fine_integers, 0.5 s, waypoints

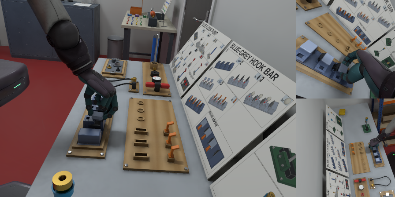R 400 112 59, -8 -13 -99, 97 22 -10, 27, tips 15 24 124, 24 66 125, 6 66 125, -10 43 56, -22 42 51. Camera 626 -427 424, -14 87 -47, 97 21 10
40049,11190,5878,19364,24354,-2340,2671,1497,2403,12416,2429,6552,12524,649,6596,12541,-996,4260,5595,-2174,4157,5059

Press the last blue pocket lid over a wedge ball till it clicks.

40367,11614,5429,19505,24516,-1135,1215,1721,4892,11645,2178,5285,12130,579,5375,12092,-1009,4285,5588,-2134,4158,5048
